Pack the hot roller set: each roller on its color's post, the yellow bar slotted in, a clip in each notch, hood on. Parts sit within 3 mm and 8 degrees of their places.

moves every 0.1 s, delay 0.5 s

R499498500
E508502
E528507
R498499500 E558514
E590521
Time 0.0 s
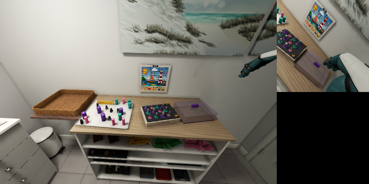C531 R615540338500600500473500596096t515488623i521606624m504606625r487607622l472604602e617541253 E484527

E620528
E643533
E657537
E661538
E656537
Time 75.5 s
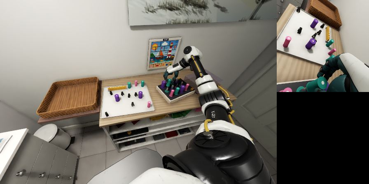C548 R557626392500600500401500515020t515529624i524564625m506564625r490542556l478542551e580591314 E471546

R500500497501500500500
R499503497502500501500
R499505497
R499507498
R500512498
R499517499
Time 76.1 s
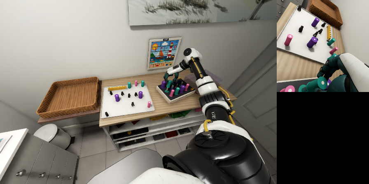C548 R557627392500600500401500515020t515529624i524564625m506564625r490542556l478542551e580592313 E471546

R499519499
R499518498
R500514498
R500509498
R499504498
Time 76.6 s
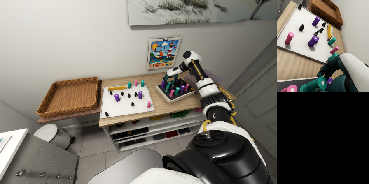C548 R557632392499600502401499515020t515529624i524564625m506564625r490542556l478542551e581594312 E471546

hold
hold
hold
Rt500506498i500498499m500496498r500501500
R499498499t499500500i500499500m500499500r500500499
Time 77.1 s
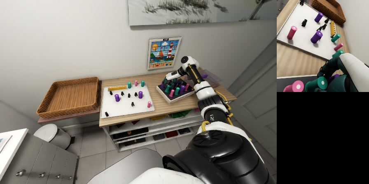C548 R557640392499600502401499515020t515529624i524564625m506564625r490542556l478542551e579596311 E471546

Rt500498500i500502500m500502500r500499500
R499497499t500496500i500505500m500504500r500499500
R500491498t500494500i500508500m500508500r500499502l500499501
R499483497t500494500m500507500r500501504l501498505
R492471492t500496500r500499505l500499504
R483464485t500499500m500501500l501498504
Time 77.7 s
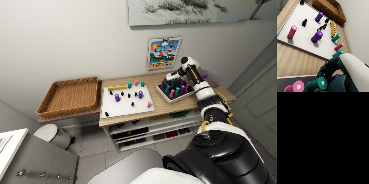C548 R557640392499600502401499515022t515527624i524564625m506565625r490542556l478542551e579596311 E471546

R471471476r500499506l500499505
R462488468
R456503463499500500500
R455510462m501500500
R456513464499500500500r500500501
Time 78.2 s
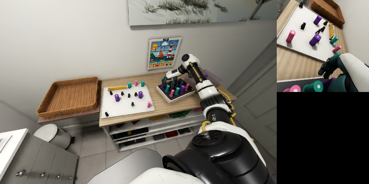C548 R554631390499600502401499515036t515521624i524572625m506573625r490540561l478540555e584593309 E471546

R456514464
R457516466499500500500
R460516468
R470514477
R481511485
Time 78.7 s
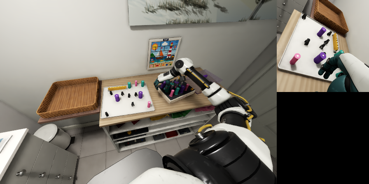C548 R534631373500600501401500515036t515521624i524572625m506573625r490540566l478539559e593591301 E471546

R492507493
hold
hold
R499498500
hold
